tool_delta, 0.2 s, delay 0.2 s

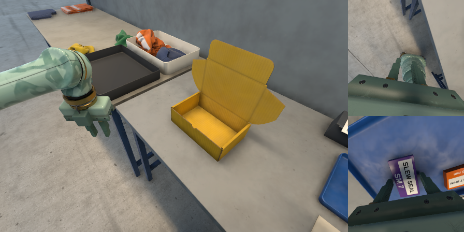R 573 491 128, -1 100 0, 54 0 -84, 72. L -221 377 298, 0 100 0, 100 0 0, 28. Base. Head 0 46. Camera 516, 0 72 70, 100 0 0

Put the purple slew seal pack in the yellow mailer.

R500500509500501500492 L500500500 B500500500
